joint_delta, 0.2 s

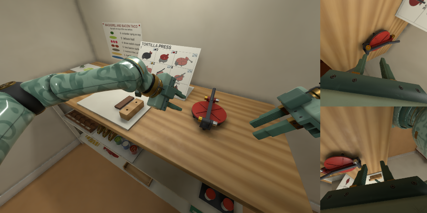R joints 90 63 -51 119 146 -107 19, 442 -207 168, 5 51 -86, -96 26 10, 38. L joints 101 39 -78 115 93 -60 -20, 538 6 153, 38 -67 -63, 74 -19 65, 38. Torso joints 221. Base. Head 11 40. Camera 202 16 405, 76 15 -64, 19 -98 0

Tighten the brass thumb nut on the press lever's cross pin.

R505502500502511496504500 L509498499496517490498500 B500500500 E499500
